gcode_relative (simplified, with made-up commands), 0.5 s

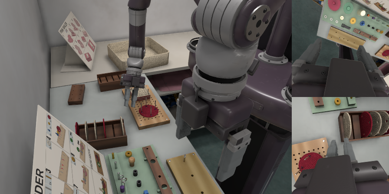R 305 -329 127, 39 41 -82, 91 -27 30, 20. L 429 198 420, 0 0 -100, 0 -100 0, 94. Base. Camera 651 378 718, -42 -70 -58, -86 51 1

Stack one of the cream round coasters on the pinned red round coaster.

T1 G91 G1 X44.3 Y8.7 Z4.5 A4.7 B14.8 C-1.3 S20.1
T2 G91 G1 X0.4 Y-0.2 Z-0.1
